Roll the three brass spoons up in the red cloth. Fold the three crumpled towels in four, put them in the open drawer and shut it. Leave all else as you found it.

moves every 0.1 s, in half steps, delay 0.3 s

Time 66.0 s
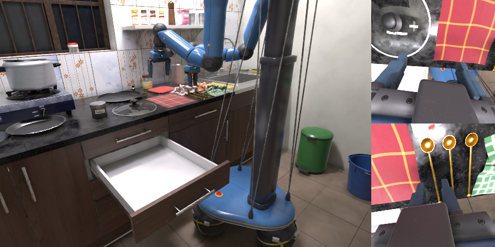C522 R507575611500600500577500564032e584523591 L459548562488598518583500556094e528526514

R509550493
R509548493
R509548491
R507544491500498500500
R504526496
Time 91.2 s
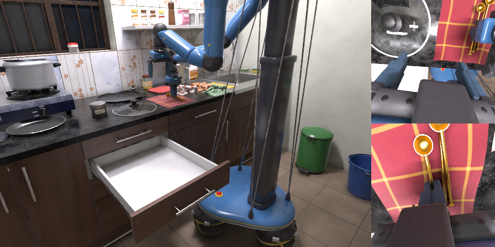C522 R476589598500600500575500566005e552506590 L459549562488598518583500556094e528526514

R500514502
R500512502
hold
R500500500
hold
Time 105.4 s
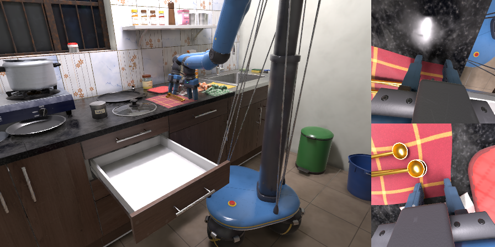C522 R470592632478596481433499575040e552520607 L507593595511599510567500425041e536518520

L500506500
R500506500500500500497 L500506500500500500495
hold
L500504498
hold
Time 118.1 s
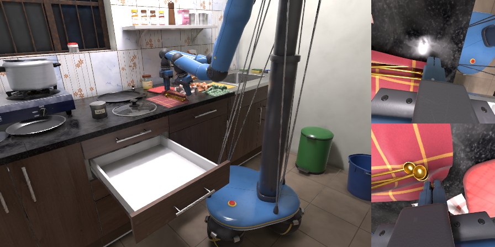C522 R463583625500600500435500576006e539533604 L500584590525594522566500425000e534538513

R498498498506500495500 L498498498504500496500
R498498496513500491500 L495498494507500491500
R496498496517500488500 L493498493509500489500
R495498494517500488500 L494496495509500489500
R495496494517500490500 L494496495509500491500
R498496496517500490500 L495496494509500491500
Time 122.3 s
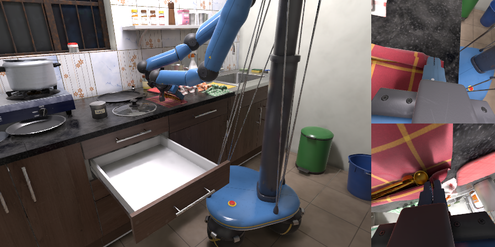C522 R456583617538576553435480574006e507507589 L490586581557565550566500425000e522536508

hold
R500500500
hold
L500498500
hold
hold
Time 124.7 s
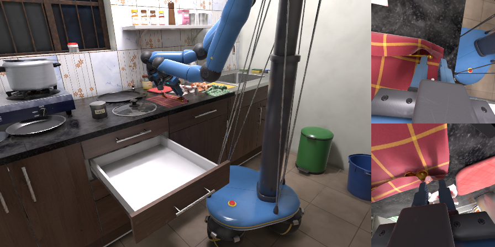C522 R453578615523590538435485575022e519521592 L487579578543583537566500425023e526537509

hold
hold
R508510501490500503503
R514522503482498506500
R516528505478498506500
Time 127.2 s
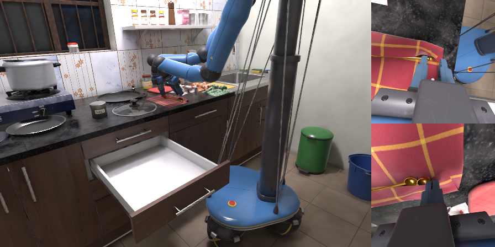C522 R456588616518597516434500575001e525525598 L487580578543582537566500425023e525537509

hold
hold
hold
hold
hold
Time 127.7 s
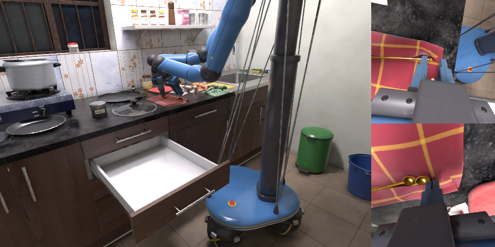C522 R456588616518597516434500575001e525525598 L487580578543582537566500425023e525537509

R505490506498500502500
R509480509496500504500
R511476511496500504500
R513478511494500505500
R515484513493500507500
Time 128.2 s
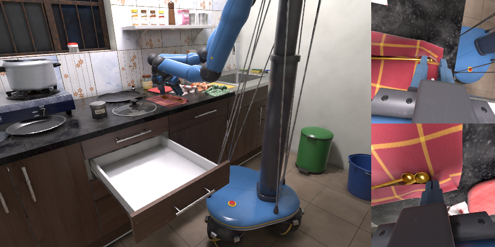C522 R457587617517597516434500575001e526526598 L487580578543582537566500425023e525537509

R517490517491500511500
R520494518489500513500
R522494518487500513500
R521492516489500513500
R519494516489500513500
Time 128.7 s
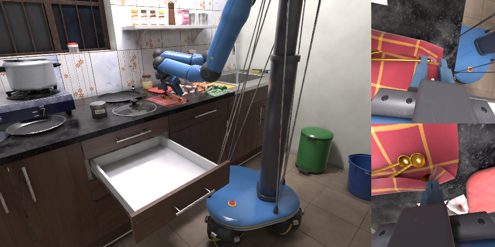C522 R461582620509599509434500575001e533530600 L487580578543582537566500425023e525537509

R519502516487500513500
R519510516485500513500
R520514518485500515500
R520512518487500517500
R519512516487500517500
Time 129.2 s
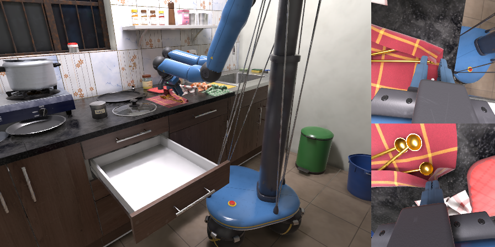C522 R467582625495600495434500575001e545536604 L487580578543582537566500425023e525537509

R517512515487500515500
R511506509491500509500
hold
R500500500
hold
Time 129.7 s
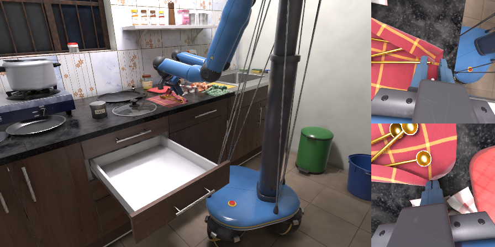C522 R472585630481597484434500575001e554539605 L487580578543582537566500425023e525537509

hold
hold
hold
hold
hold
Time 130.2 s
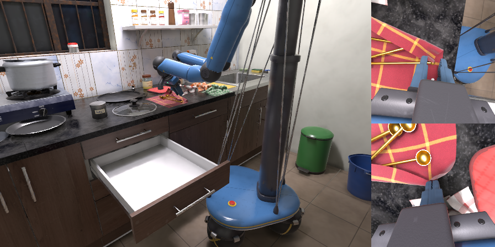C522 R472585630481597483434500575001e554539605 L487580578543582537566500425023e525537509

hold
hold
hold
hold
hold
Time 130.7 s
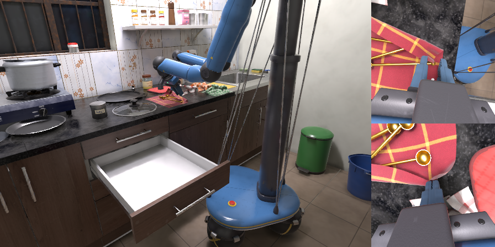C522 R472585630481597483434500575001e554539605 L487580578543582537566500425023e525537509

hold
hold
hold
hold
hold
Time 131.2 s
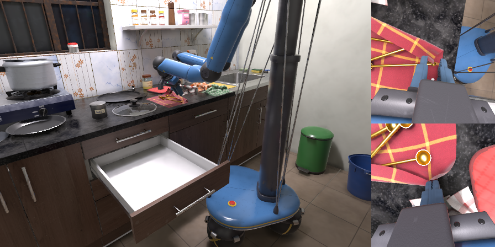C522 R472585630481597483434500575001e554539605 L487580578543582537566500425023e525537509

hold
hold
hold
hold
hold
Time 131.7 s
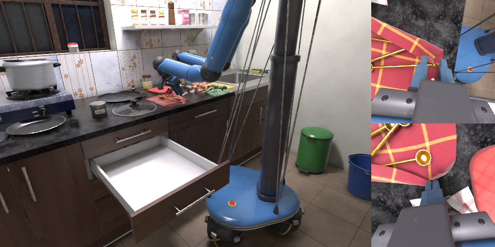C522 R472585630481597483434500575001e554539605 L487580578543582537566500425023e525537509

hold
hold
hold
hold
hold
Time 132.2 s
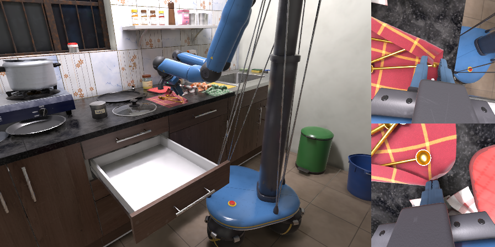C522 R472585630481597483434500575001e554539605 L487580578543582537566500425023e525537509

hold
hold
hold
hold
hold
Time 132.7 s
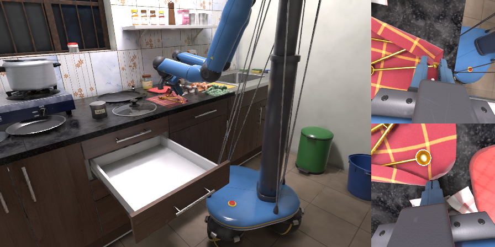C522 R472585630481597483434500575001e554539605 L487580578543582537566500425023e525537509

hold
hold
hold
hold
hold
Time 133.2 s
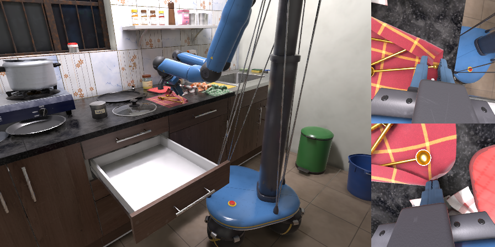C522 R472585630481597483434500575001e554539605 L487580578543582537566500425023e525537509

hold
hold
hold
hold
hold
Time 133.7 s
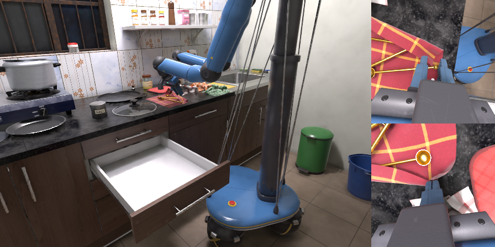C522 R472585630481597483434500575001e554539605 L487580578543582537566500425023e525537509

hold
hold
hold
hold
R506506505498500502500 L494498505495508506504
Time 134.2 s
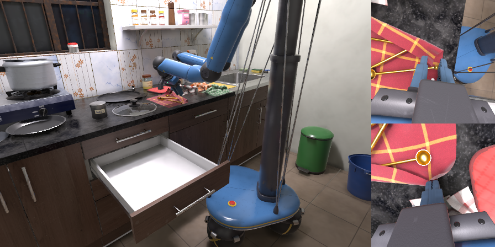C522 R472585630481597483434500575001e554539605 L487580578543582537566500425023e525537509

R511512513496500504500 L491496507491518513500
R513516515495502506500 L491494509491520515500
R513514515495500506500 L491496509489520515500
R513514515495500506500 L489494509489520515500
R511512513495500506500 L489494507491520513500
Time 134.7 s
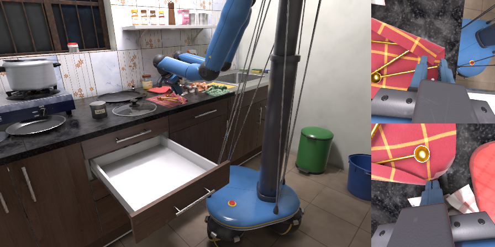C522 R474588632478596481434500576001e556540605 L485579580540587528557501418027e523536512

R509510509 L489496507493522515500
R509506507 L489500507493524517500
R506504505 L489502507493526517500
R506504505 L487502507493526517500
R506504505 L487500509495526516500
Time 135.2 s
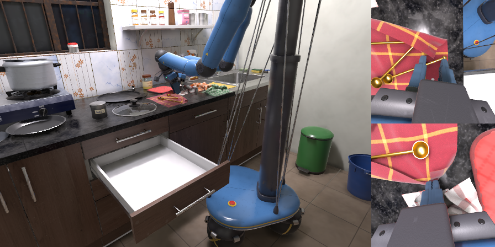C522 R476591635475594478434500575001e559541605 L482578582532594515541501409027e521533518

R505502506500500500518 L487500511495526516500
R504496504 L483504516495528516500
R502490504 L478508522497530516500
R502488502 L476508524499532516500
R502486502 L476508524499532514500
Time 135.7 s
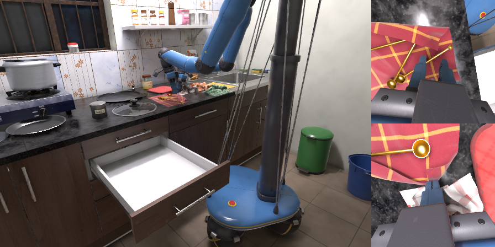C522 R478591636475594478434500575001e560541606 L478579585518598502513500401027e521530524

R504480500 L480512524501526512500
R504472498 L484514521503520512500
R506468497 L485514517503518512500
R506470497 L487514515501518510500
R504482498 L491508511501512506500
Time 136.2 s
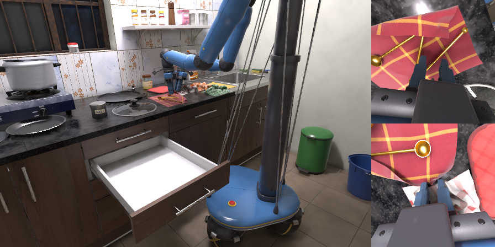C522 R479587637475594478434500575018e560541606 L472582591506600499488500401027e519527529

hold
hold
hold
hold
hold
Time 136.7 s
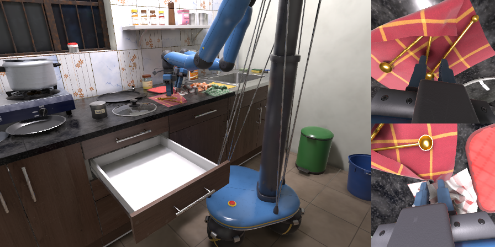C522 R480582636475594478434500575018e560541605 L470584594500600500478500402027e519525531

hold
hold
hold
hold
hold
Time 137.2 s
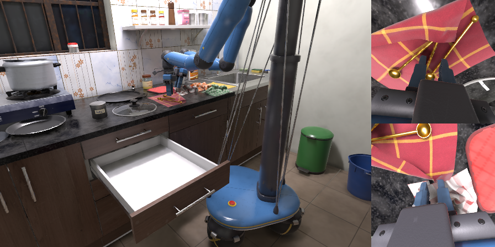C522 R480582636475594478434500575018e560541605 L470584594500600500478500402027e519525531

hold
hold
hold
hold
hold
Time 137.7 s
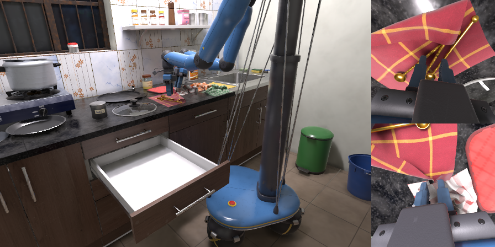C522 R480582636475594478434500575018e560541605 L470584594500600500478500402027e519525531

hold
hold
hold
hold
hold
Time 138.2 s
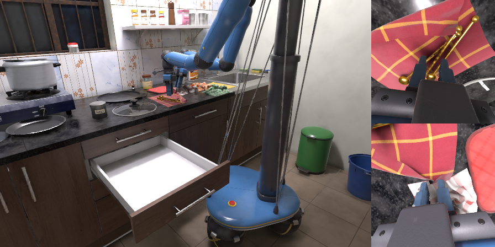C522 R480582636475594478434500575018e560541605 L470584594500600500478500402027e519525531

hold
hold
hold
L509500493500512500500
L521502486500524500500
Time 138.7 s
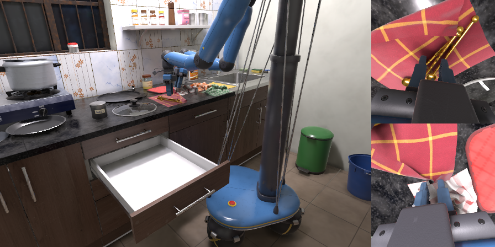C522 R480582636475594478434500575018e560541605 L470584594500600500478500402027e519525531

L525504484500528502500
L525502482500530500500
L525502482500530500500
L523504484500528500500
L523504484500528500500
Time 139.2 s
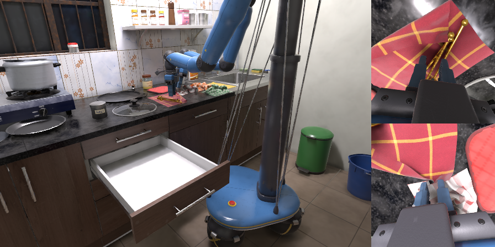C522 R480582636475594478434500575018e560541605 L475585590500600500458500409027e523529527

L523504484500526500500
L517512488500516500500
L512520497
L517514513
L524506522
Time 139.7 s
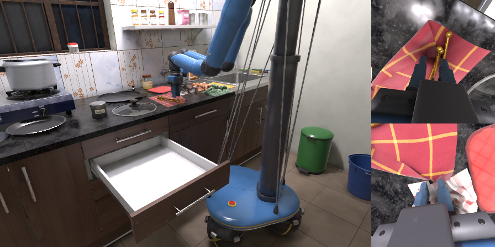C522 R480582636475594478434500575018e560541605 L480586587499600500439500421027e528533522

L516508517
L506514505
hold
L500502498
hold
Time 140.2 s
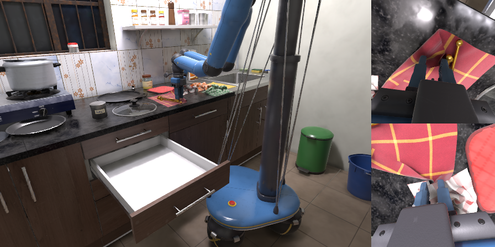C522 R480582636475594478434500575018e560541605 L485590590499600500438500421027e530533523

L500500500
hold
L500500500500500500490
L500500500500500500490
L500498500500500500490
hold
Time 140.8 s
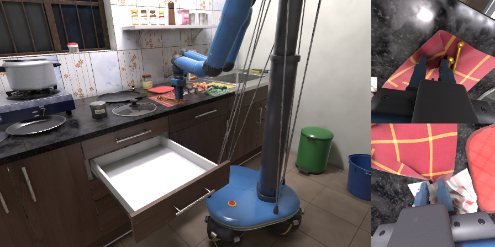C522 R480582636475594478434500575018e560541605 L485591590500600500438500421027e530534523

L500500500500500500492
L500500500500500500492
L500500500500500500495
hold
hold
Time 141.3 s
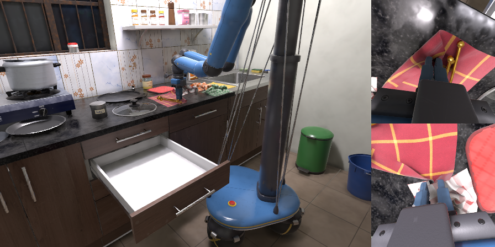C522 R480582636475594478434500575018e560541605 L485591590500600500438500421007e530533523

hold
hold
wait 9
L508490501
L514482501
L518482500
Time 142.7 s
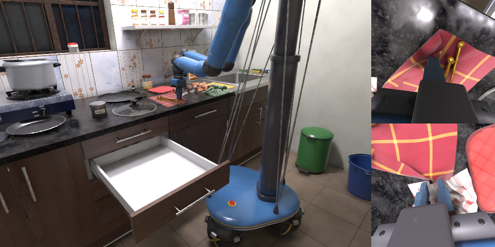C522 R480582636475594478434500575018e560541605 L485591590500600500438500421000e530533523

L518482502500502498500
L518482502
L514482503
L510490501
hold
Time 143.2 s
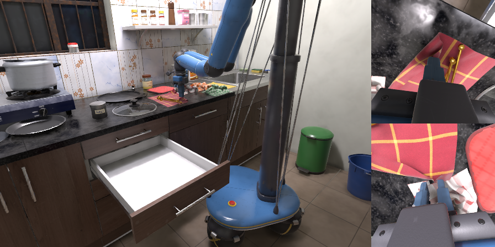C522 R480582636475594478434500575018e560541605 L489586590500600500438500422000e531534523

hold
hold
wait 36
L512496501
L524496502
L530496501
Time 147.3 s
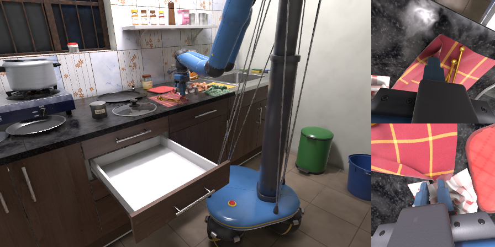C522 R480582636475594478434500575018e560541605 L490585590500600500438500422000e532534523

L530496501
L530496501
L530498501
L528506502
L528516504500500502500
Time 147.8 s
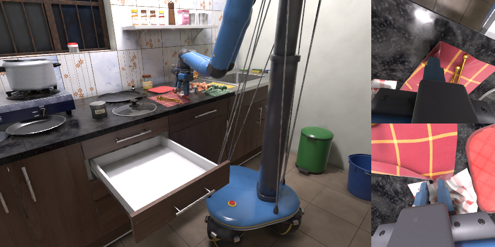C522 R480582636475594478434500575018e560541605 L498584591500600500438500422000e535536521

L530522503
L530522501
L526526502
L520528502
L512518501
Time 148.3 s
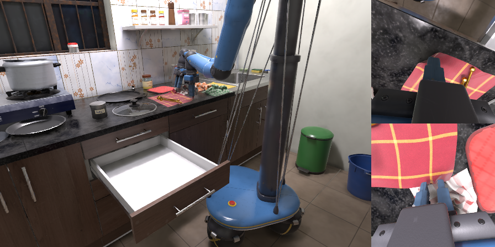C522 R480582636475594478434500575018e560541605 L505587591499600500438500422000e539537519

L504504502
hold
hold
hold
L500498500500500500515
hold
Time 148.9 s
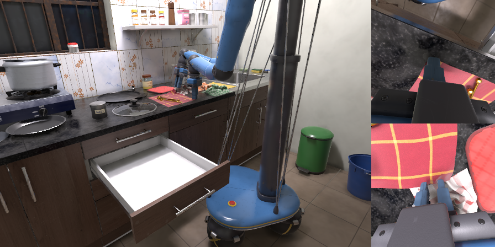C522 R480582636475594478434500575018e560541605 L509592592499600500438500422000e541538518

hold
hold
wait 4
L500496500
L496476500
L488458501
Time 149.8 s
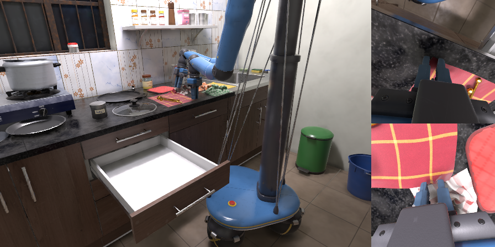C522 R480582636475594478434500575018e560541605 L509592592499600500438500422015e541538518

L466464499500498498500
L443480495500496498500
L433486492500496500500
L433486492500496500500
L433486492500494500500
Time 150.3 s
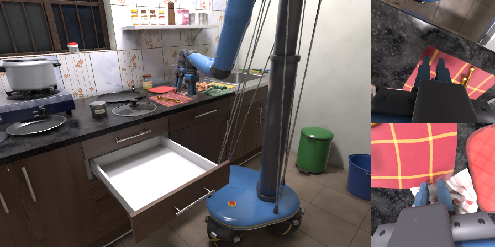C522 R480582636475594478434500575018e560541606 L504585592500600500438500421015e539537520

L435488492
L441498491500496500500
L447508489500494500500
L449512488500494500500
L451514488500494502500
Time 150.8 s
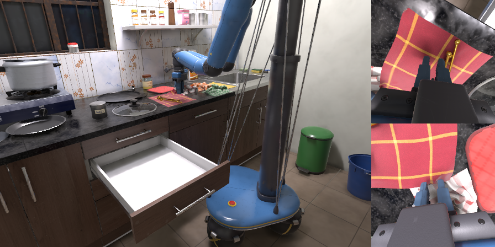C522 R480582636475594478434500575018e560541605 L483582589501600500442501418015e528533524

L451512488500494502500
L455512488500496500500
L471506492
hold
hold
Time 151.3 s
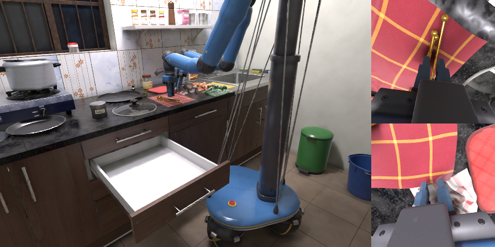C522 R480582636475594478434500575018e560541605 L470585586501600500447500415015e521529525

hold
L500512500500500502500
L500524500
L500518500
L500506500
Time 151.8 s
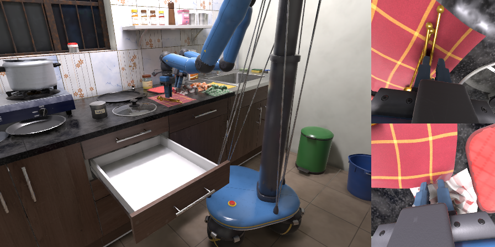C522 R480582636475594478434500575018e560541605 L468587586500600500447500415015e521529525

hold
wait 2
L500502500
L500504500500498500500
L500506500
L500508500
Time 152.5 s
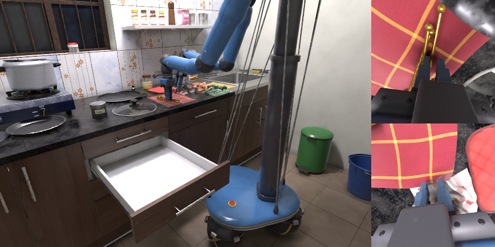C522 R480582636475594478434500575018e560541605 L468589586500600500447500415015e521529525

L500500500
hold
hold
hold
hold
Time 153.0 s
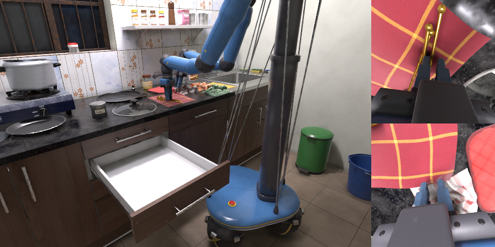C522 R480582636475594478434500575018e560541605 L468589586500600500448500415015e521529525

hold
L498500496
L497500494498502500500
L497500494
hold
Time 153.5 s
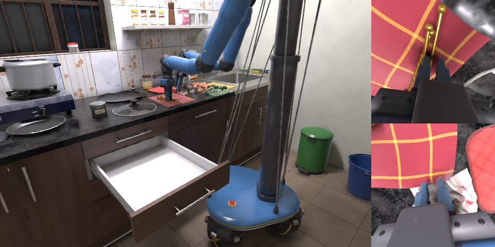C522 R480582636475594478434500575018e560541605 L468589586500600500448500415015e521529525

L500498500
hold
hold
L500504500
L500506500
L500506500502500500500
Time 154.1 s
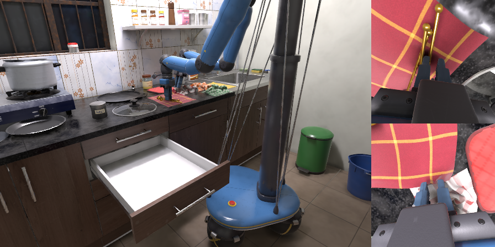C522 R480582636475594478434500575018e560541605 L468589585500600499447499415015e521529525

L500506500
L500508500
L502510500
L500500500
L500500498
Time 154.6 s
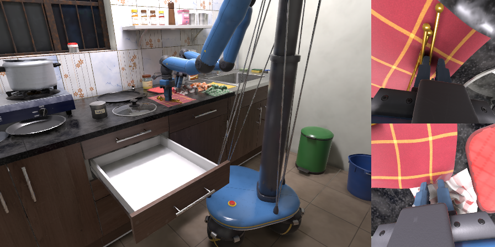C522 R480582636475594478434500575018e560541605 L468591585500600500447500415015e521529525

hold
hold
hold
hold
hold
